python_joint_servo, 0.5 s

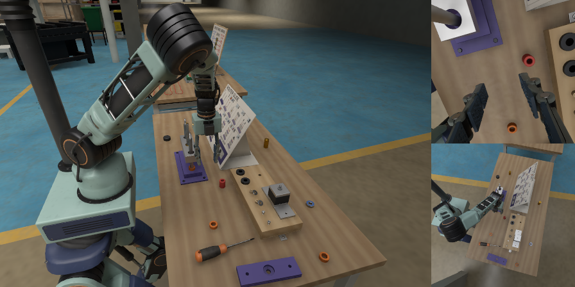R joints 37 44 76 128 -56 55 -15, 364 148 159, 0 0 -100, 100 -1 0, 53. Torso joints 358. Base. Camera 194 -592 699, 22 82 -53, 96 -26 0
arm.servo_j([0.650, 0.773, 1.325, 2.240, -0.980, 0.957, -0.268])
arm.gripper.move(0.053)
torso.move(0.358)
base.move(0.000, 0.000, 0.000)

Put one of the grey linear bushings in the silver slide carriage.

arm.servo_j([0.456, 0.998, 1.126, 1.869, -1.076, 1.041, -0.416])
